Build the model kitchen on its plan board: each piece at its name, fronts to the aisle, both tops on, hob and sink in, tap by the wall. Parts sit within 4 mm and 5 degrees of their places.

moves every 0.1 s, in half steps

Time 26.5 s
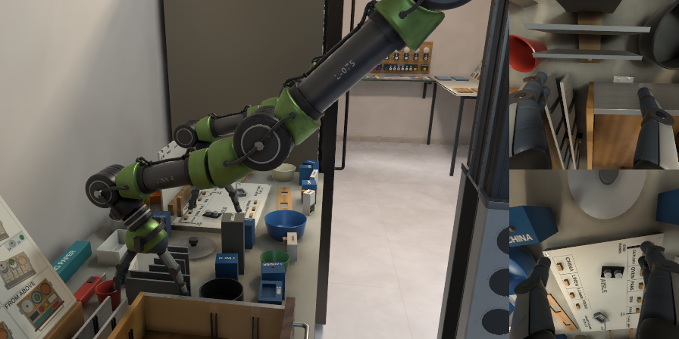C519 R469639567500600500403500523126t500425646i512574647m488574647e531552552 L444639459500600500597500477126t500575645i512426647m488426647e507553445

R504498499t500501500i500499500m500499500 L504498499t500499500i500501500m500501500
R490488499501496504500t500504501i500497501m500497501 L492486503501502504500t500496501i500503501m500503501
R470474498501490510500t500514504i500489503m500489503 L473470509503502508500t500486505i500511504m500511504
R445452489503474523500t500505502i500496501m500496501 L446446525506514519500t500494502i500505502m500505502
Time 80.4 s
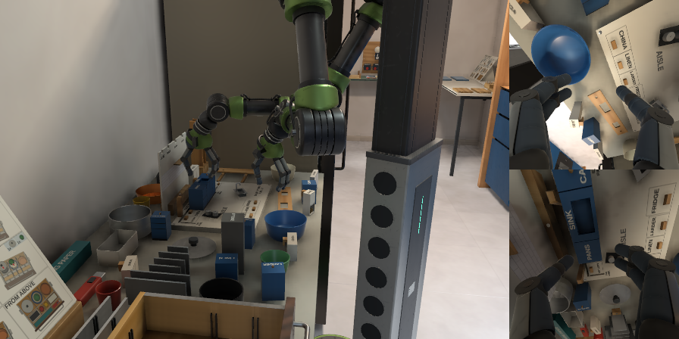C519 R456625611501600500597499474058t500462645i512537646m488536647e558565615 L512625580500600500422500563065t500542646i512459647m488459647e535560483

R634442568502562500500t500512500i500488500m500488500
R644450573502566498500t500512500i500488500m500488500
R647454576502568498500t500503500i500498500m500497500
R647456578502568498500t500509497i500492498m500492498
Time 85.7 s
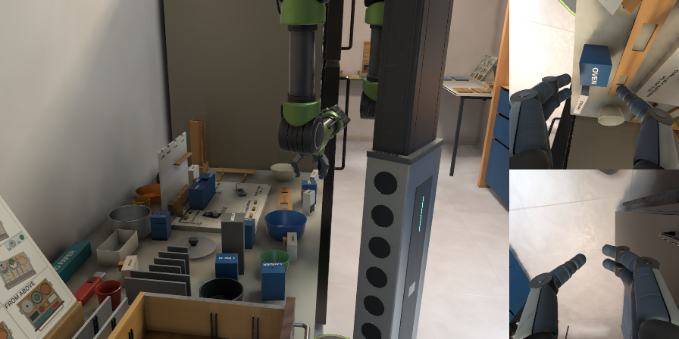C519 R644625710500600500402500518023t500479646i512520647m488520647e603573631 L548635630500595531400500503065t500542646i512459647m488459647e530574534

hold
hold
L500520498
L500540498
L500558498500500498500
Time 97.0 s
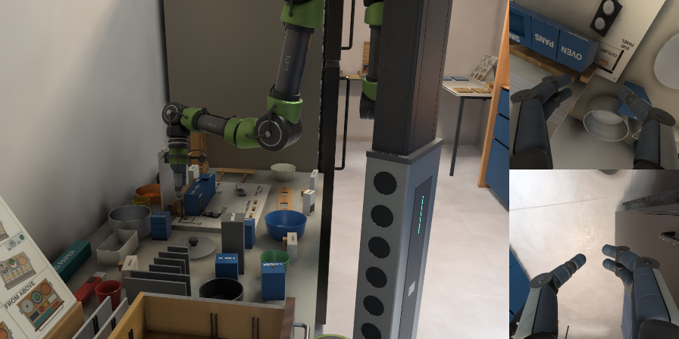C519 R644625710500600500402500518023t500479646i512520647m488520647e603573631 L440631582491596526516527405065t500542645i512460647m488460646e517573541

L491504475523414509500
L489504476526414505500
L489504474524414499500
L487504474525412495500
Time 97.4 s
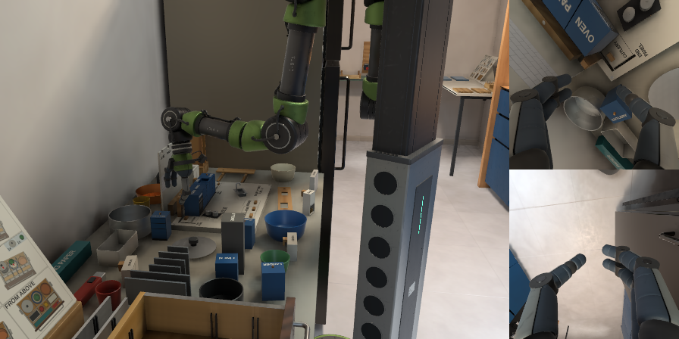C519 R644625710500600500402500518023t500479646i512520647m488520647e603573631 L438632578474592530555540427065t500542645i512460647m488460646e521574537

L487502474526412489500
L489504474526414485500
L487502474525414481500
L487504476523414477500
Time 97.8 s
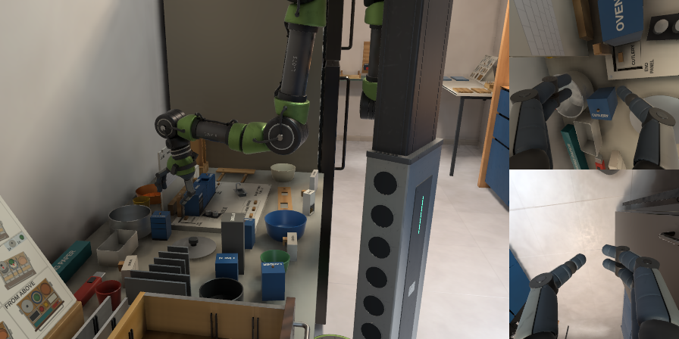C519 R644625710500600500402500518023t500479646i512520647m488520647e603573631 L436632575466590528584542466065t500542645i512460647m488460646e521574536

L485502476521414475500
L485502476520414470500
L485502476516414468500
L485502478513414465500
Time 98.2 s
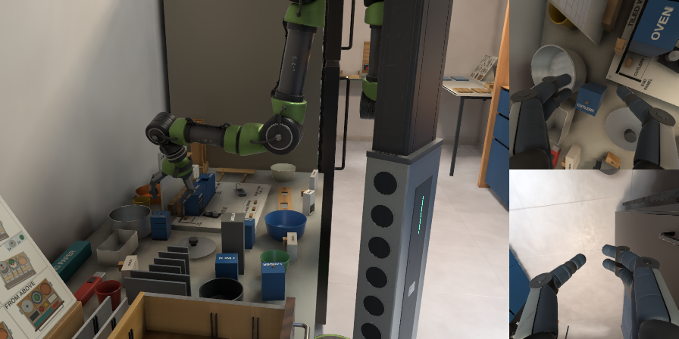C519 R644625710500600500402500518023t500479646i512520647m488520647e603573631 L433633571468592522594530514065t500542645i512460647m488460646e518573536

L487502478507416461500
L487502478502418456500
L484500480496420453500
L484502480490422450500
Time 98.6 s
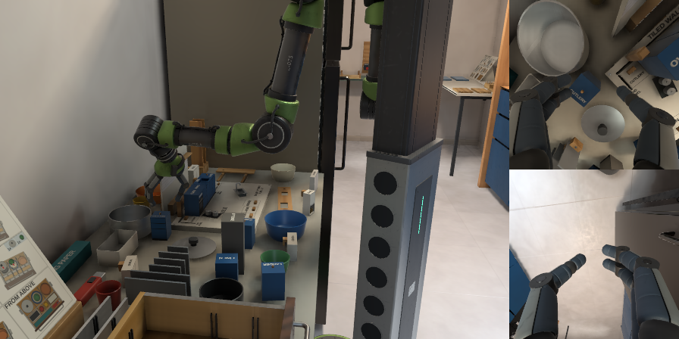C519 R644625710500600500402500518023t500479646i512520647m488520647e603573631 L431633568482598512583509556065t500542645i512460647m488460646e511572536

L484500482490420454500
L484500480492416467500
L487500478493412479500
L489502476493412489500
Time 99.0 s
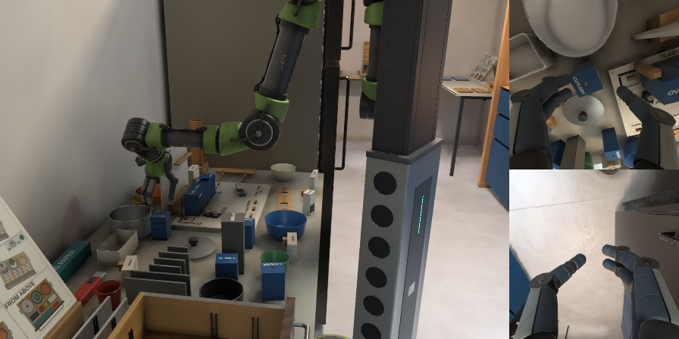C519 R644625710500600500402500518023t500479646i512520647m488520647e603573631 L428634565499600503550498586065t500542645i512460647m488460646e505571536

L493502479495422495500
L494502485496440499500
L495500489498460502500
L497500494500476502500
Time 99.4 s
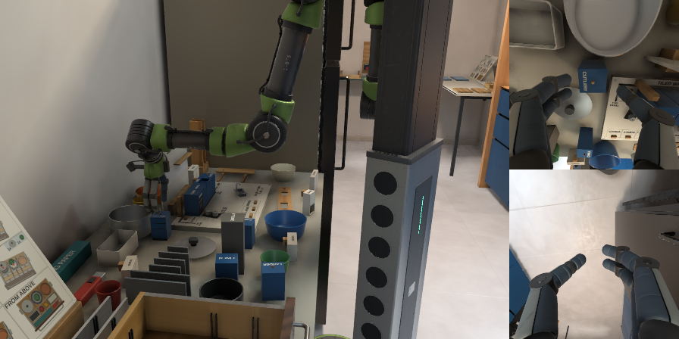C519 R644625710500600500402500518023t500479646i512520647m488520647e603573631 L427634562501600500516500599065t500542645i512460647m488460646e509572535

L499500496500486502500
hold
hold
hold
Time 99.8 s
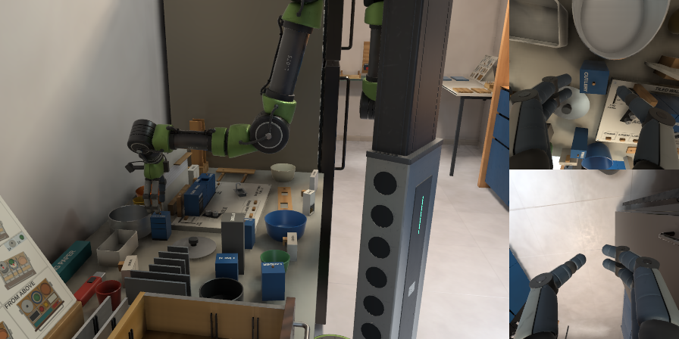C519 R644625710500600500402500518023t500479646i512520647m488520647e603573631 L427634562500600500510500600065t500542645i512460647m488460646e511572535

hold
hold
L502518498
L502538498
L502556498
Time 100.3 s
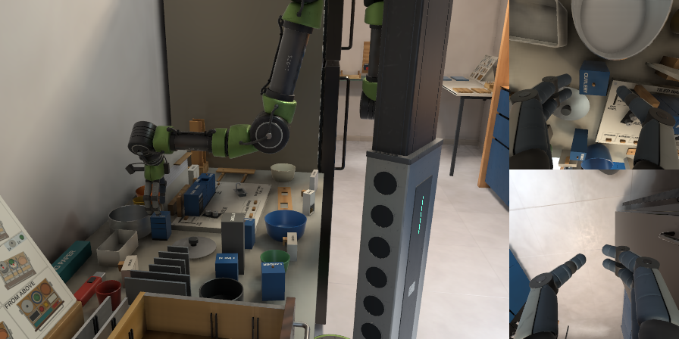C519 R644625710500600500402500518023t500479646i512520647m488520647e603573631 L427637562500600500510500600065t500542645i512460647m488460646e511572535

L502560496
L502554496
L502542498
L502526498
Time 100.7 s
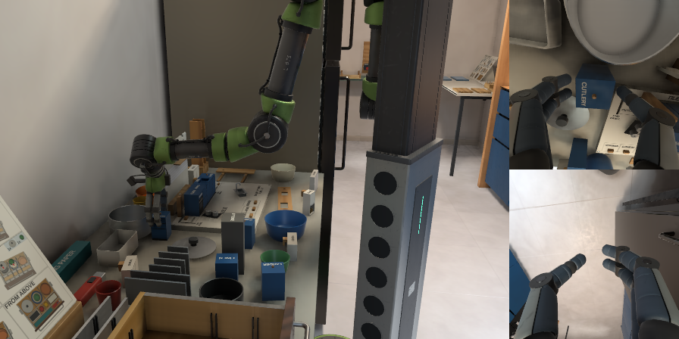C519 R644625710500600500402500518023t500479646i512520647m488520647e603573631 L427645562500600500510500600065t500542645i512460647m488460646e509572535

hold
hold
Lt500496500i500504500m500504500
Lt500495500i500505500m500505500
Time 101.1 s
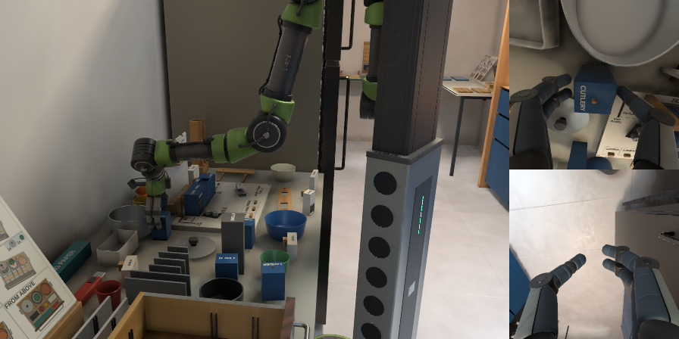C519 R644625710500600500402500518023t500479646i512520647m488520647e603573631 L427647562500600500510500600065t500542645i512460647m488460647e509572535

Lt500495500i500505500m500505500
Lt500495500i500505500m500505500
Lt500495500i500505500m500505500
Lt500495500i500505500m500505500
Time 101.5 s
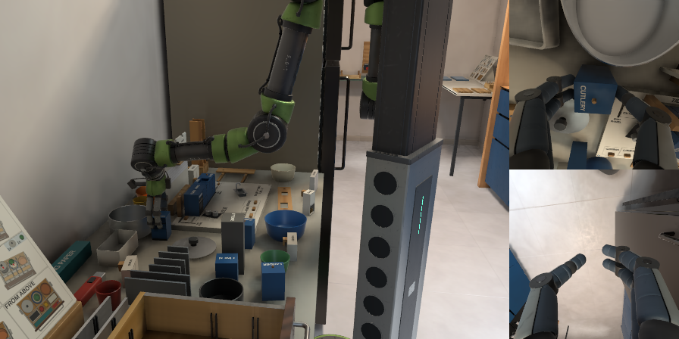C519 R644625710500600500402500518023t500479646i512520647m488520647e603573631 L427647562500600500510500600052t500535645i512466647m488466647e509572535

Lt500495500i500505500m500505500
Lt500496500i500505500m500505500
Li500503500m500502500
Lt500489497i500509498m500508498
Lt500480494i500514496m500514496
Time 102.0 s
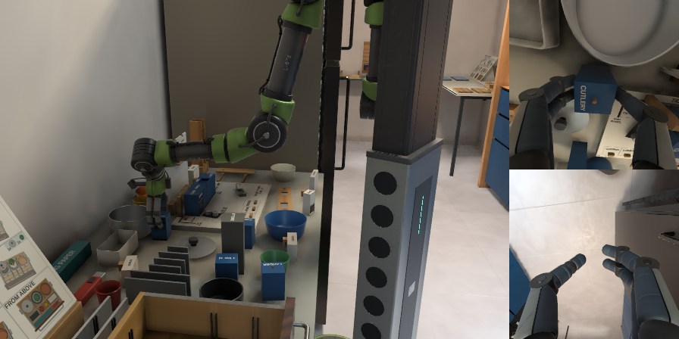C519 R644625710500600500402500518023t500479646i512520647m488520647e603573631 L427647562500600500510500600045t500532645i512469647m488469647e509572535

Lt500478493i500517495m500517495
L500498498t500478494i500518496m500518496
L500490498t500479494
L500480498
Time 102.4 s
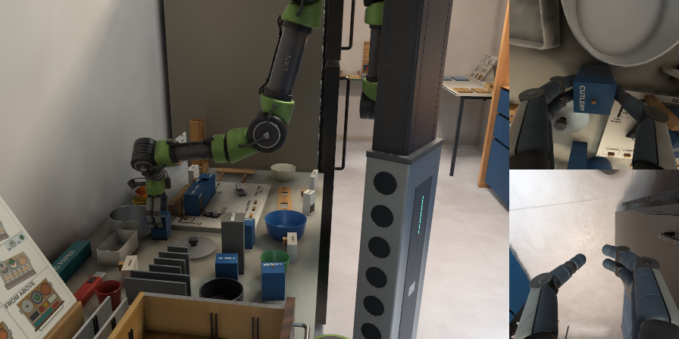C519 R644625710500600500402500518023t500479646i512520647m488520647e603573631 L427647562500600500510500600044t500531644i512469647m488470647e509572535

L500470498i500518495
L502468498
L500472498
hold
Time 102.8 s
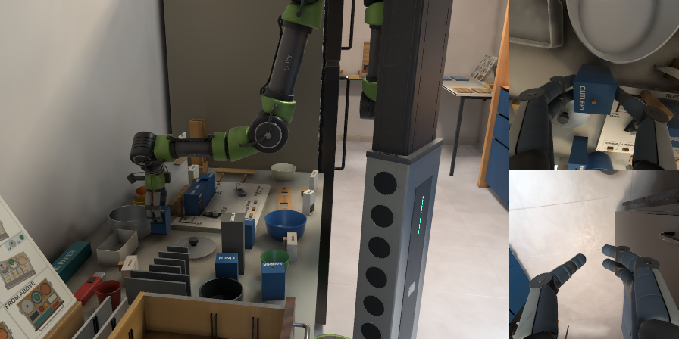C519 R644625710500600500402500518023t500479646i512520647m488520647e603573631 L427642561500600500510500600044t500531644i512470647m488470647e510572535

hold
hold
hold
L502470500
L502442500500504500500
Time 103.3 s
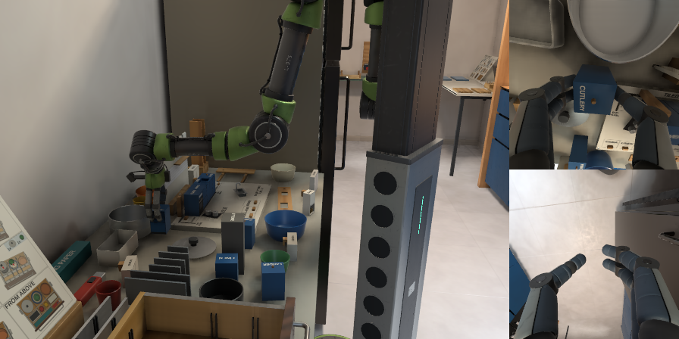C519 R644625710500600500402500518023t500479646i512520647m488520647e603573631 L427641561500600500510500600044t500531644i512470647m488470647e510572535

L504412502500518500500
L508402503500536500500
L509422505500556502500
L511452507501568504500
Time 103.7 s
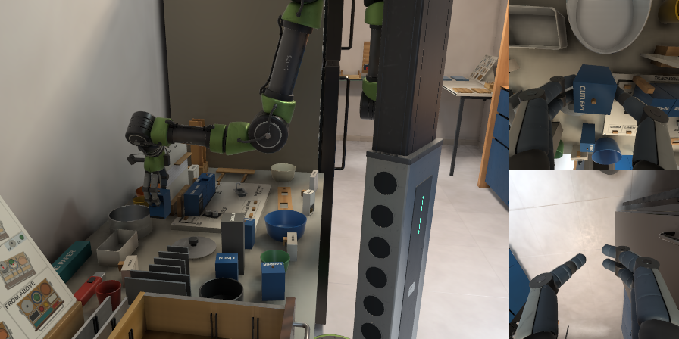C519 R644625710500600500402500518023t500479646i512520647m488520647e603573631 L428627562499600500525500597044t500531644i512470647m488470647e509572535

L513478508502572514500
L513490508505570527500
L515494506505566537500
L517496506505564543500
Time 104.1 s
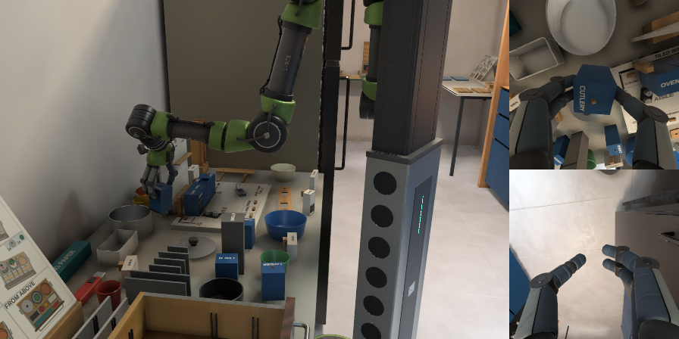C519 R644625710500600500402500518023t500479646i512520647m488520647e603573631 L429625564488599504559504580044t500531644i512470647m488470647e511572536

L517496508501566542500
L515496508495568542500
L513498508491568539500
L513498508487568537500
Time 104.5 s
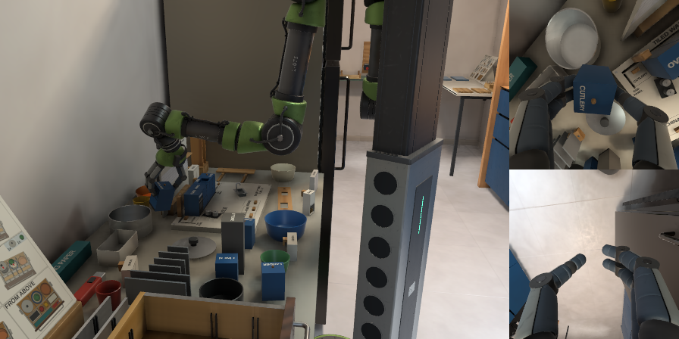C519 R644625710500600500402500518023t500479646i512520647m488520647e603573631 L431624565468594510581522554044t500531644i512470647m488470647e519573535

L515498508483570534500
L515496508480570532500
L515496510476570529500
L515496508473570525500
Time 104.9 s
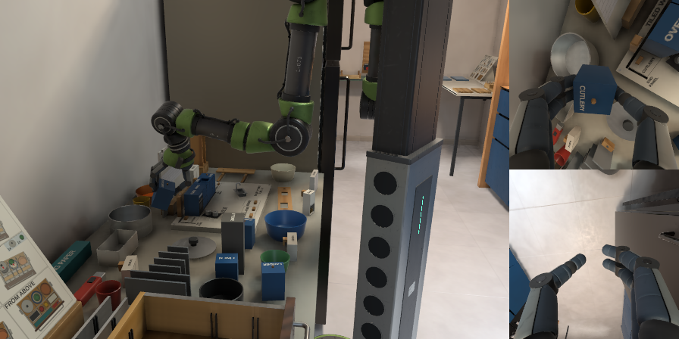C519 R644625710500600500402500518023t500479646i512520647m488520647e603573631 L433624567456589516589541518044t500531644i512470647m488470647e525574534

L513496510471570522500
L513496510467570520500
L513496510465570518500
L513496510466568516500
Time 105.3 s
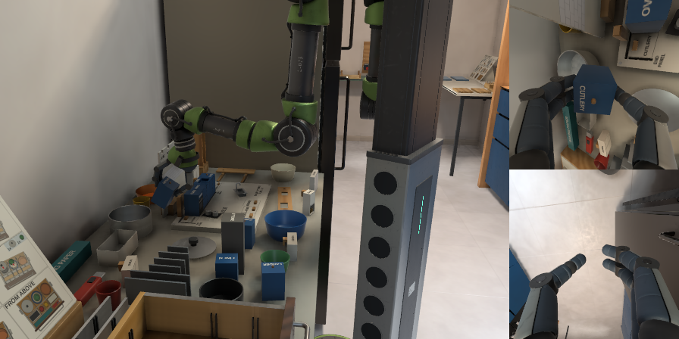C519 R644625710500600500402500518023t500479646i512520647m488520647e603573631 L435624569453586518583551476044t500531644i512470647m488470647e527574534

L513496510464568511500
L511496509464568509500
L511494509463570505500
L511494509463570503500
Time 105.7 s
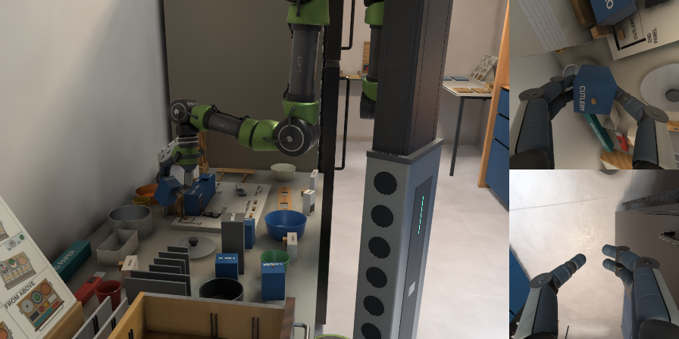C519 R644625710500600500402500518023t500479646i512520647m488520647e603573631 L436623571455587519563547438044t500531644i512470646m488470647e528574534

L511494509462570499500
L511496509462570495500
L509496509463570491500
L509496507465568487500
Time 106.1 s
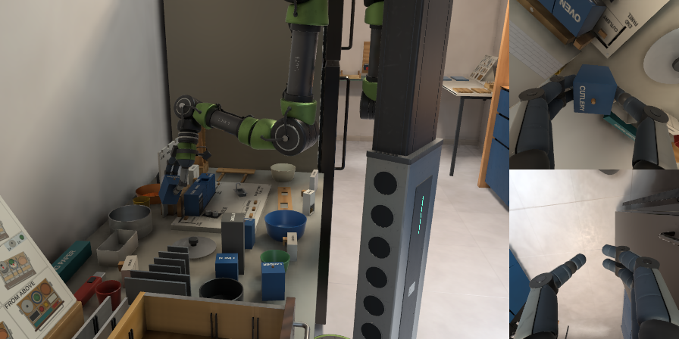C519 R644625710500600500402500518023t500479646i512520647m488520647e603573631 L438623573463592517534530411044t500531644i512470646m488470647e526574535

L509494507466568481500
L509494509469568478500
L507494509469568474500
L507496509472566468500
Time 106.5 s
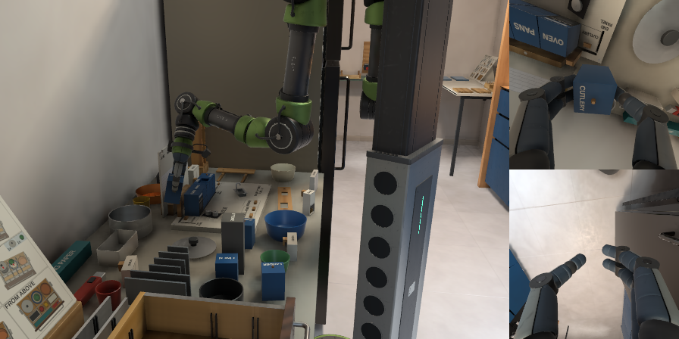C519 R644625710500600500402500518023t500479646i512520647m488520647e603573631 L440622574479597511500511401044t500531644i512470646m488470647e523574538

L505496509474566466500
L507496509478568469500
L509494509485572478500
L511496509492576487500
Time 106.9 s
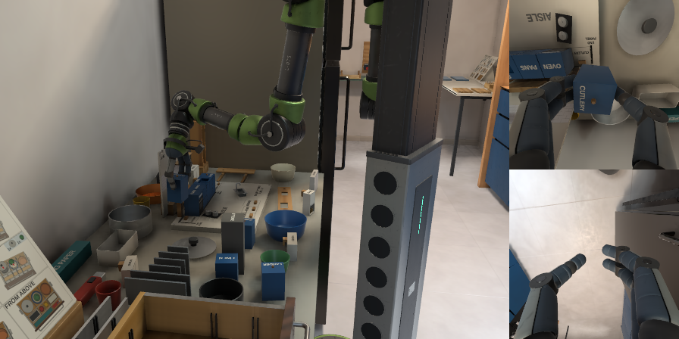C519 R644625710500600500402500518023t500479646i512520647m488520647e603573631 L441622576498600502465501406044t500531644i512470646m488470647e518573541

L513494508497578496500
L513496508500580500500
L513496508502580500500
L511496507502580500500
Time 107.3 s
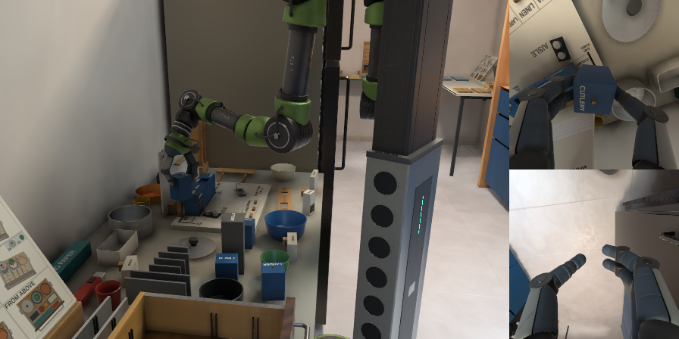C519 R644625710500600500402500518023t500479646i512520647m488520647e603573631 L443621578501600501429501430044t500531644i512470646m488470647e523574538

L511496509502580502500
L511496509502580502500
L511494509502580502500
L513494508502580502500
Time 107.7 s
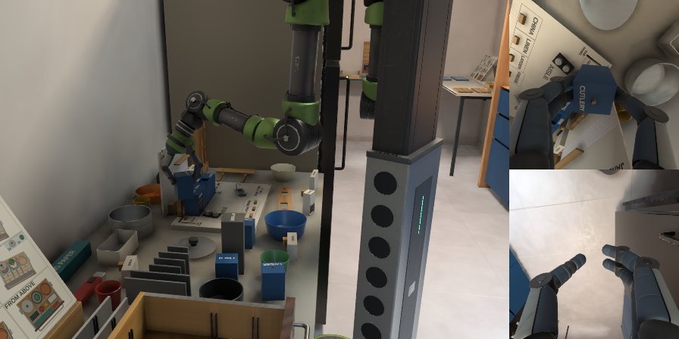C519 R644625710500600500402500518023t500479646i512520647m488520647e603573631 L444621579501600501406501467044t500531644i512470646m488470647e529574533

L513496508502578502500
L511500507502574502500
L509522507502558500500
L505546507502540500500
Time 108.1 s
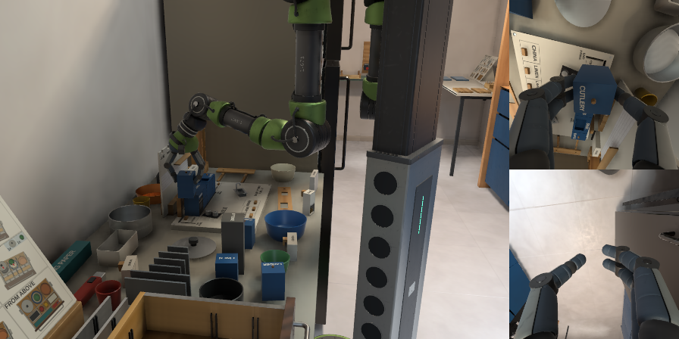C519 R644625710500600500402500518023t500479646i512520647m488520647e603573631 L446621581501600501400501507044t500531644i512470646m488470647e534574530

L503568504
L503578504
L503574504
L503564504
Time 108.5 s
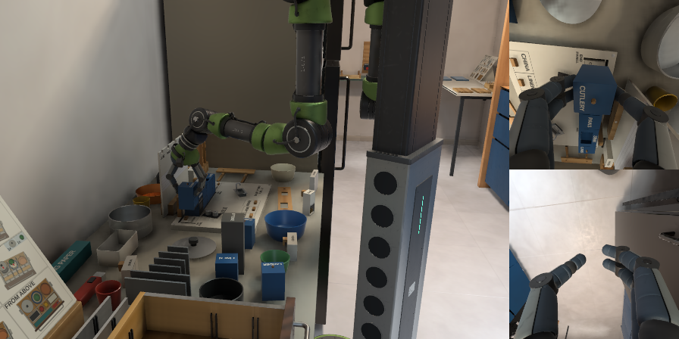C519 R644625710500600500402500518023t500479646i512520647m488520647e603573631 L447633582501600501401501516044t500531644i512470646m488470647e534574530

L502542502
L502524500
hold
L500504498
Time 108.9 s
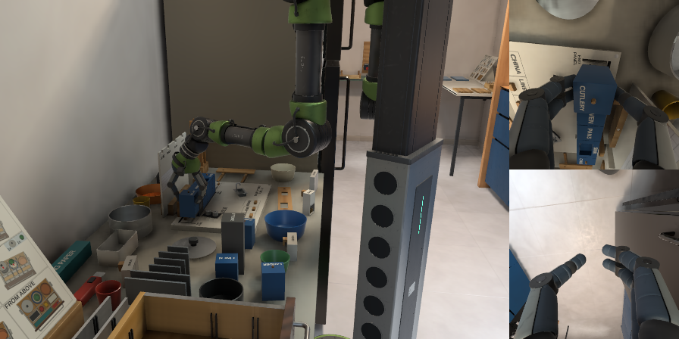C519 R644625710500600500402500518023t500479646i512520647m488520647e603573631 L447638583501600501401501516044t500531644i512470646m488470647e534574530

Lt500480495m500518495
hold
hold
L502500496500502500500
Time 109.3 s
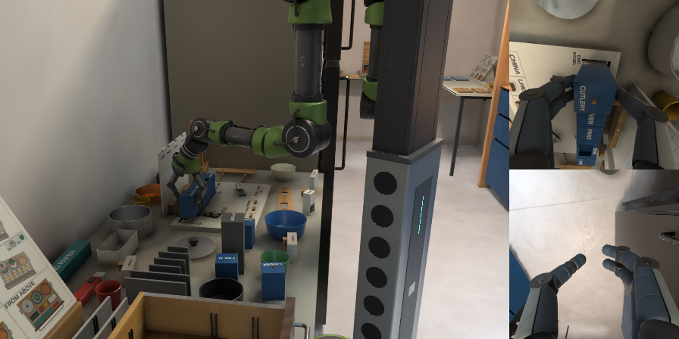C519 R644625710500600500402500518023t500479646i512520647m488520647e603573631 L447639583501600501401501516044t500531645i512470646m488470646e534574530

L502504496
L502506496
L500508498
L500508498
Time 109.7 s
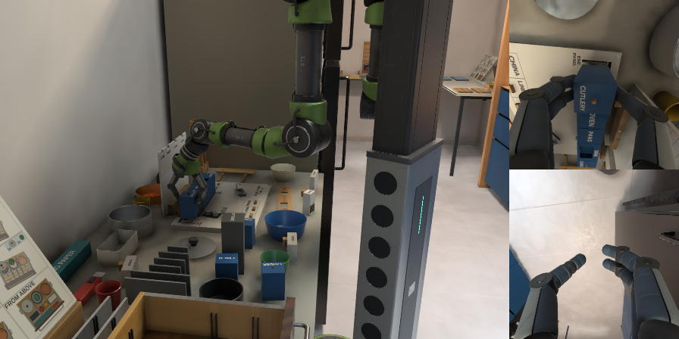C519 R644625710500600500402500518023t500479646i512520647m488520647e603573631 L447640583501600501401501517044t500531645i512470646m488470646e534574530

L500508498
L500508498
L500510498
L500510498
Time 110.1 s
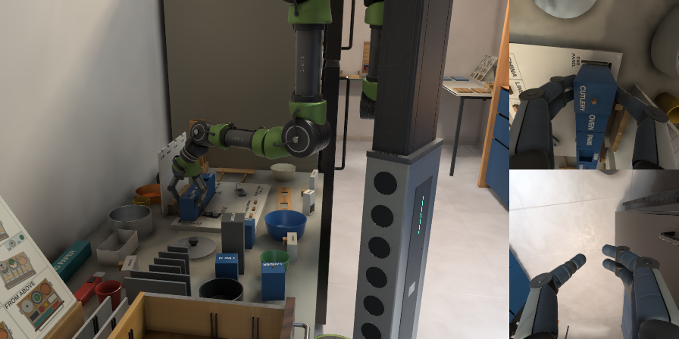C519 R644625710500600500402500518023t500479646i512520647m488520647e603573631 L447641583501600501401501517044t500531645i512470646m488470646e534574530

L500510498
hold
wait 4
L502500498t500490498i500509498m500509498
Lt500499500i500501500m500501500
